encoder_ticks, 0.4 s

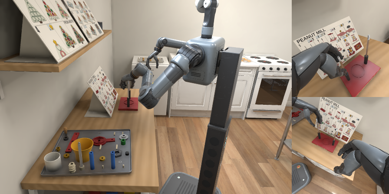R joints 24 72 -20 116 88 -73 13, 514 -255 272, -32 13 -94, 83 51 -21, 40, tips 17 18 124, 26 75 125, 6 75 124, -15 75 121. L joints 24 40 -50 118 7 -70 88, 555 56 192, 15 -34 -93, -97 -23 -7, 34, tips 17 -21 123, 26 -72 124, 6 -72 125, -15 -73 121. Torso joints 839. Base. Camera -257 1271 739, 44 -81 -40, -87 -49 3
2320,2872,1823,3367,3054,1218,2195,40,17,18,124,26,75,125,6,75,124,-15,75,121,2326,2508,1474,3394,2130,1248,3048,34,17,-21,123,26,-72,124,6,-72,125,-15,-73,121,839,0,0,2048

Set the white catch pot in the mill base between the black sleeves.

2320,2872,1823,3367,3054,1218,2196,40,17,18,124,26,75,125,6,74,124,-15,76,121,2359,2516,1505,3440,2183,1185,3032,34,17,-22,123,26,-72,124,6,-72,125,-15,-72,121,839,0,0,2048
